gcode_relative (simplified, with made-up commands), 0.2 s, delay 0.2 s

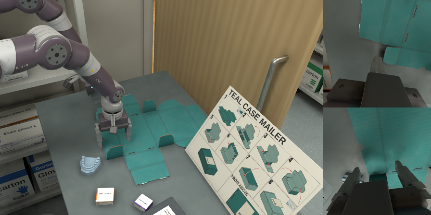R 486 -72 48, -3 0 -100, 99 -14 -3, 94. L 497 165 56, 15 -2 -99, -13 -99 0, 0. Base. Camera 266 -808 846, 38 67 -64, 89 -46 4

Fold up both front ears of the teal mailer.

T1 G91 G1 X-0.9 Y-0.5 Z-6.6
T2 G91 G1 X1.9 Y-2.2 Z-3.9 A0.3 B0.8 C-0.2 S0.0
